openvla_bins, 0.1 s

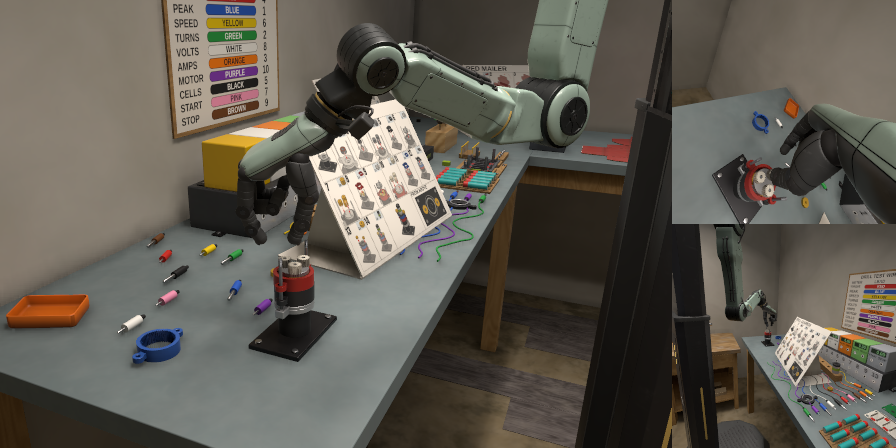R -81 12 797, 0 91 42, -100 -2 3, 14, tips 19 33 148, 20 79 150, 8 53 90, -14 48 79. Base. Camera 443, 1 -94 -34

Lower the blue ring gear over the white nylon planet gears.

112 132 131 130 130 129 63 128 125 128 128 131 128 128 128 128 128 128 128 128 128 128
